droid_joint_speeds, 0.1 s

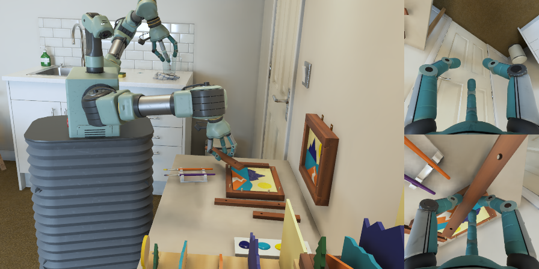R joints 104 39 -105 121 103 -87 94, 489 -141 80, 31 7 -95, 91 26 32, 29, tips 0 -27 146, 17 11 145, -16 11 145. L joints 152 56 -95 121 -109 135 156, 333 281 392, 40 8 -91, -70 67 -24, 47, tips 0 32 147, 27 -16 146, -27 -16 146. Torso joints 265. Base. Camera 79 -1412 593, 23 92 -31, 97 -23 4

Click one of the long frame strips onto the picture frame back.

[0.11, 0.14, -0.15, -0.04, 0.31, -0.03, 0.44, 0.90, 0.000, 0.000, 0.000, 0.006, -0.012, 0.004, 0.000, 0.000, 0.000, 0.00, 0.00, 0.00, 0.00, 0.00, 0.00, 0.00, 0.67, 0.000, 0.000, 0.000, 0.000, 0.000, 0.000, 0.000, 0.000, 0.000, 0.000, 0.000, 0.000, 0.00]
